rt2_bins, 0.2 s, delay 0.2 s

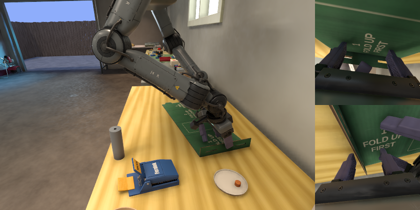R 241 -263 47, 42 13 -90, -4 99 12, 58. L 240 -212 21, -1 -68 -73, 100 -1 0, 94. Base. Camera -129 -748 447, 19 89 -40, 98 -22 -3

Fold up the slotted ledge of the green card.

0 128 128 128 128 128 128 98 128 128 128 128 128 128 0 128 128 128
